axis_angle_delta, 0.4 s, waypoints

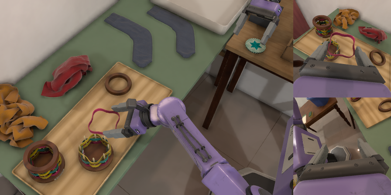R 384 -236 1091, 12 75 -65, 90 -36 -25, 94. L 686 211 976, 82 18 -54, 22 -98 0, 85. Camera 419 622 1796, 21 -54 -82, -91 -41 4

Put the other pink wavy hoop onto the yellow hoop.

right position: 0.0 0.0 0.0
left position: 1.3 4.8 -1.7; rotation: 0.00 -0.02 1.00 15.8; gripper: 7.9
